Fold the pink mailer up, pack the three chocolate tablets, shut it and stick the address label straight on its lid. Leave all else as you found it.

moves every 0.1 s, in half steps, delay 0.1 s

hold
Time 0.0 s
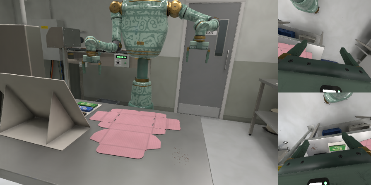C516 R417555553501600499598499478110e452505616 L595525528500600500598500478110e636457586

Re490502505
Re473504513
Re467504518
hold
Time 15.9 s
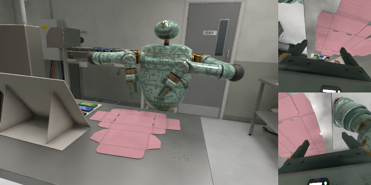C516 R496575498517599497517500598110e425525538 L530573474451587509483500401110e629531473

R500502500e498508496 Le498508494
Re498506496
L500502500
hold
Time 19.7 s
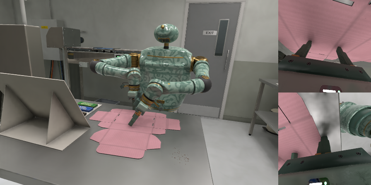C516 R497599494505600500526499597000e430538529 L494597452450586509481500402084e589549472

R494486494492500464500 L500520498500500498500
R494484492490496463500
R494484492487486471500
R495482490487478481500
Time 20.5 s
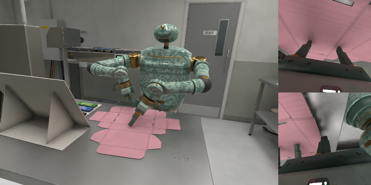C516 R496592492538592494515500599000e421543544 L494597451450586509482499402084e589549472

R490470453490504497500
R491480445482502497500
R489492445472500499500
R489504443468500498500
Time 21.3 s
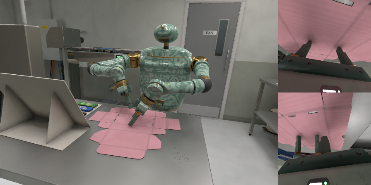C516 R492589473539588472517522596000e423545543 L494597451450586509482500402084e589549472

hold
hold
R506490534502500500500
R512482571508502504500
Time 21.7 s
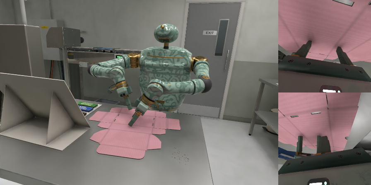C516 R492589472539587471517524596000e423546542 L494597451450586509482499402084e589549472

R517486593523502515500
R519500595537502524500
R518514581537502526500
R511528563529502520500
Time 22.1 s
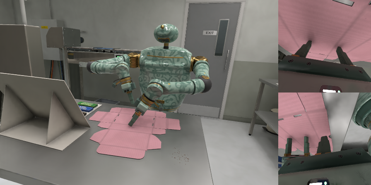C516 R495587489530594483517512598000e422540543 L494597451450586509482499402084e589549472

R504548536517502511500
R501560512
R498542494
R497516484
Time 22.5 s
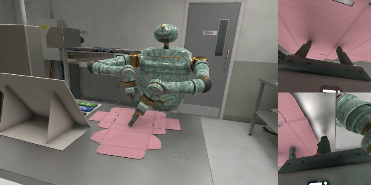C516 R497596498521598496518500598000e424542539 L494597451450586509482499402084e589549472

R497502478
R497500480
R497500486
hold
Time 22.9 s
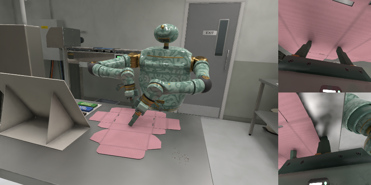C516 R496598494521598496518500598000e425543537 L494597451450586509482499402084e589549472

hold
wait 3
R498500496
hold
hold
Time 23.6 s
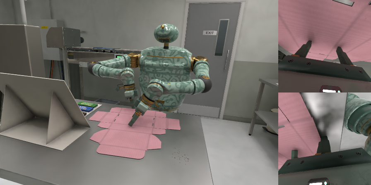C516 R496598493521598496518500598000e425543537 L494597451450586509482499402084e589549472

hold
R496500492
R495500488
R495500488500500502500
hold
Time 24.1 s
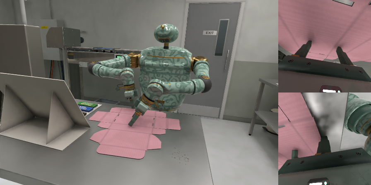C516 R496598493521598497517499598000e425543537 L494597451450586509482499402084e589549472

R494502492
hold
R495498490
R495486488
R493472484
R493466478
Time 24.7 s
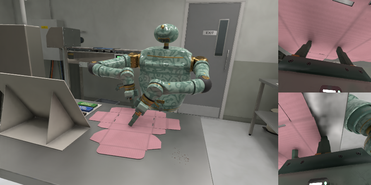C516 R496597493521598498517499599000e426542536 L494597451449586509482499402084e589549472

R491466474498502500500
R492464470496502496500
R490466465495502490500
R488474455485500483500
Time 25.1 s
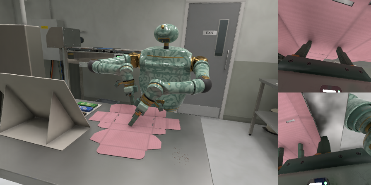C516 R495590489522597497517499599000e426538535 L494597451449586508483499402084e589549472

R487484447475500481500
R485496443467500480500
R485506443465498482500
R487516445472498491500
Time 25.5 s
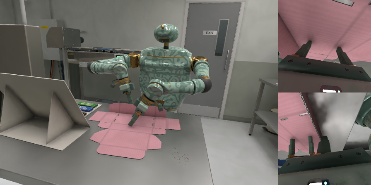C516 R493586479536592483517511598000e423542540 L494597451449586508483499402084e589549472

R489522449484500497500
R494518468492502502500
R497508486
hold
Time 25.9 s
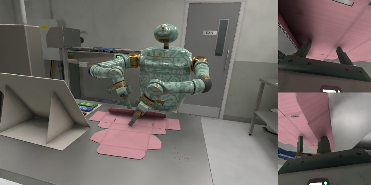C516 R492589471540587472516523596000e423547542 L494597451449586508483499402084e589549472

hold
R491478518500500500540
R482458543500500500540
R473450565506502504540
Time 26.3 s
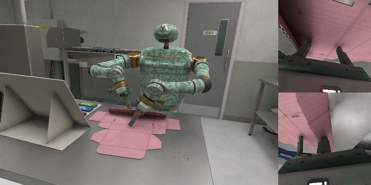C516 R491588472540587472517523596002e423546543 L494597451449586509483500402084e589549472

R466456574511506511536
R460468582517506515500
R454482586519506517500
R446508577509506518500
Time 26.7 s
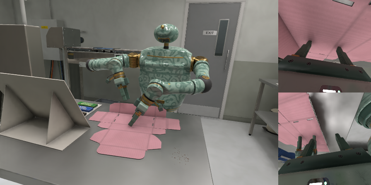C516 R484579487533591476518519596070e417538553 L494597451449586509483499402084e589549472

R443536561499504518500
R458558538495502512500
R477566515498500508500
R488566497500500504500
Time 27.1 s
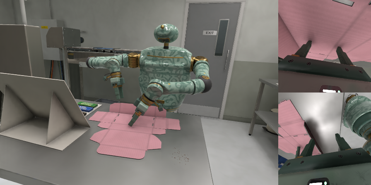C516 R473585500522595476520520596070e413536567 L494597451450586508483499402084e589549472

R489558485
R473540471
R462520458
R467504440
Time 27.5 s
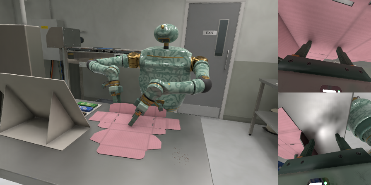C516 R470596497521595477519519596071e414541567 L494597451450586508483499402084e589549472

R486498427
R516490431
R541484444
R558486463
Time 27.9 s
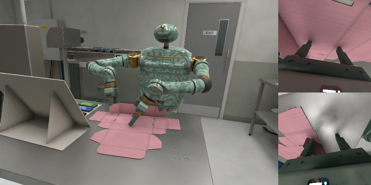C516 R468596485520595477519519596069e416542558 L494597451450586509483500402084e590549472

R563494479e519500449
R543500490
R516500497
hold
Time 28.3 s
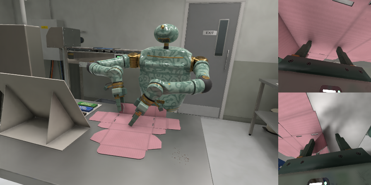C516 R479594480519595476520520596070e420543547 L494597451450586509483500402084e590549472

hold
hold
R506500494498500500460
R515500489496500500460
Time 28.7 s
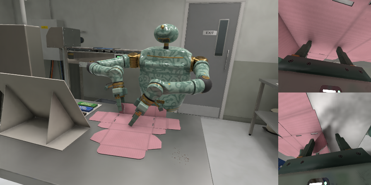C516 R479594480520595476520520596070e420543547 L494597451450586509482500402084e590549472

R519500487496500500460
R515500487496500500490
R510500491498500500478
hold
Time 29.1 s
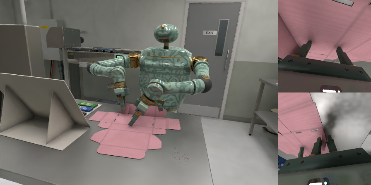C516 R482594478519594473520523595021e421544545 L494597451450586509482500402084e590549472

hold
hold
hold
L500496502
R504498492 L502474500
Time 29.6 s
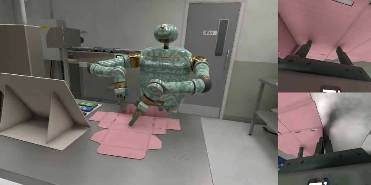C516 R483594478520594474519523595007e421544544 L494597451450586508482500402084e590549472

R521496483498504500500 L517460489500504500500
R543492476500508500500 L537464474500508500500
R562494467500508500500 L554480463500510500500
R570498460500508500500 L560496455500510500500
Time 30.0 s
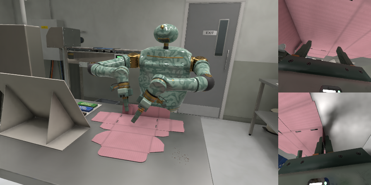C516 R489593473518594472523523594007e424544539 L499591447451587510478500402084e592546471

R566504463500508500500 L556514459500510500500
R556506471500508500500 L548526466500508500500
R531504484 L527532481
R510500495 L510530493e500508500
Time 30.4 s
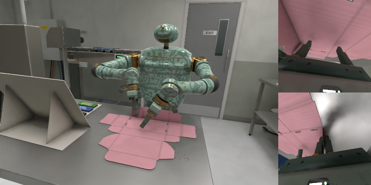C516 R502594466517594471529523593007e434544526 L510594439452586514472500404084e598547470

L500528498
R500500502 L500524498
L502522498
hold
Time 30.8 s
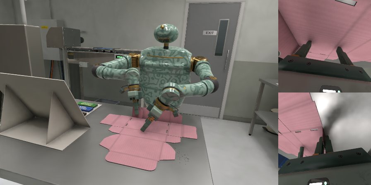C516 R502594466516594471529524593007e435545525 L510597439451586514472500404084e598549471

L502522498
hold
R502494502502500500517
R500470502
R496446502
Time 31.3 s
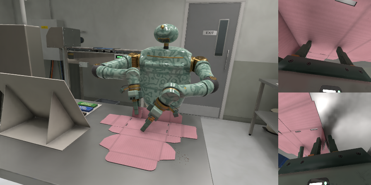C516 R502593466516594471529524593024e435545525 L510597439451586514472500404084e598549471

R490436499502504498500
R482442493504514496500
R463458478508532492500
R446474465512550491500
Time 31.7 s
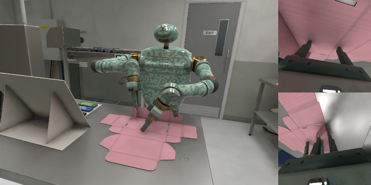C516 R499580466516594471536521591024e433537525 L510597439450586514472500404084e598549471

R436484459517558489500
R436486459517560489500
R436488459515560489500
R436494457515560489500
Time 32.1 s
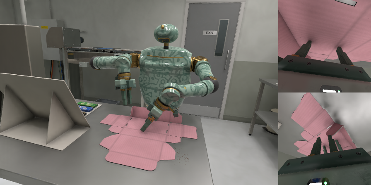C516 R486576458513596476572508569024e432532526 L510597439451586514472500404084e598549471

R438508455514560493500
R442520453516560499500
R445532449518560503500
R445542447518560505500
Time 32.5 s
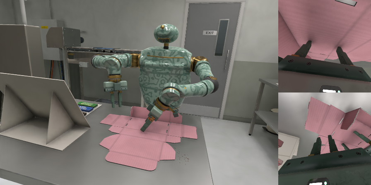C516 R473578448508598483595498531024e435529523 L510597439451586514472500404084e598549471

R445548449516558505500
R446550451516556505500
R456558456512544505500
R470564464506528504500
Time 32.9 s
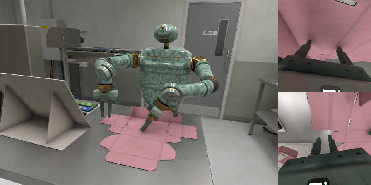C516 R462588438501600494599499490024e446531514 L510597439451586514472500404084e598549471

R483554479502512502500
R495538490
R500528496
R500526498
